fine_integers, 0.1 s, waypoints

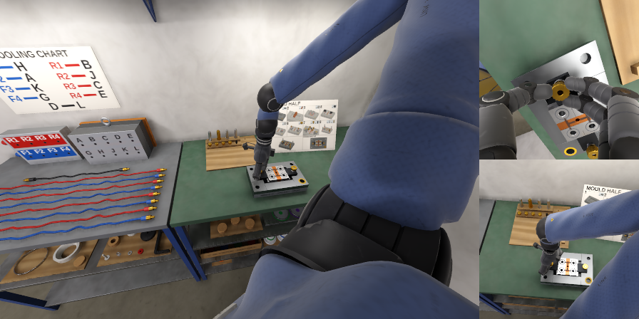R 437 -498 73, 3 0 -100, 46 -89 1, 14, tips 0 -20 158, 15 17 159, -15 16 159. Base. Head -44 40. Camera 115 -67 609, 55 -52 -65, -69 -72 0
43675,-49830,7283,30494,7380,481,1404,0,-2022,15801,1517,1706,15923,-1517,1557,15904,0,0,0,-7610,6993

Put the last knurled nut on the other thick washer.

43729,-49810,7257,30494,7374,487,0,0,-487,15038,1517,144,15055,-1517,232,15222,5,5,-3,-7466,7014
